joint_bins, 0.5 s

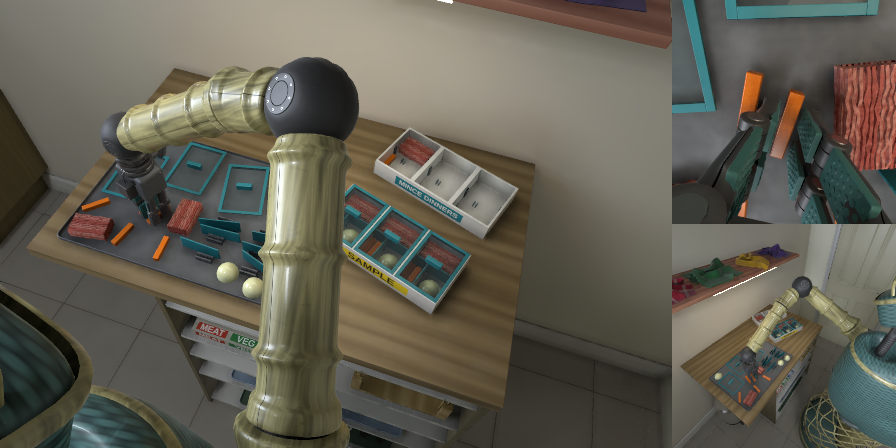R joints 124 -2 51 96 -52 -54 100, 654 201 28, -1 0 -100, -46 -89 0, 19. Torso joints 591. Base. Camera 43 -258 954, 58 5 -82, 16 -99 5

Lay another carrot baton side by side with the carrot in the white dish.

128 128 128 128 128 128 128 20 128 128 128 128
